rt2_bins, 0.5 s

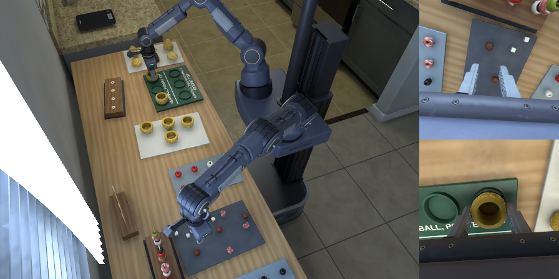R 508 -435 49, 0 0 -100, -1 -100 0, 55. L 599 506 166, 0 0 -100, 19 -98 0, 33. Base. Camera 716 932 1191, -22 -59 -78, -93 36 0

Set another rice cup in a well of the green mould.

0 128 128 127 128 128 128 99 128 128 128 128 128 128 178 128 128 128
